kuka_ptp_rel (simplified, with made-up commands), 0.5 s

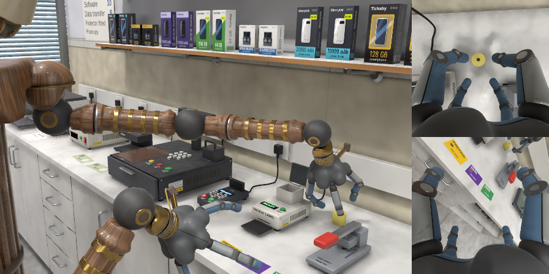R joints 60 34 -58 133 56 -90 77, 652 -164 1013, 56 55 -62, 75 -65 10, 195, tips 0 -110 179, 109 0 179, 0 109 179, -109 0 179. L joints 12 85 -77 38 -129 83 23, 1020 241 975, 35 32 -88, 94 -10 33, 78, tips 0 49 179, 49 0 179, 0 -48 179, -48 0 179. Torso joints 263. Camera 688 -1036 1531, -8 96 -26, 100 8 0

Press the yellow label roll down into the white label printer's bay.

R: PTP_REL {A1 0.22, A2 -0.36, A3 -0.20, A4 0.09, A5 -0.18, A6 -0.02, A7 -0.25}
L: PTP_REL {A1 0.04, A2 -0.06, A3 -0.30, A4 0.07, A5 0.19, A6 -0.15, A7 0.15}
L: GRIP(77.7)
SET_torso({t1 -1.5})
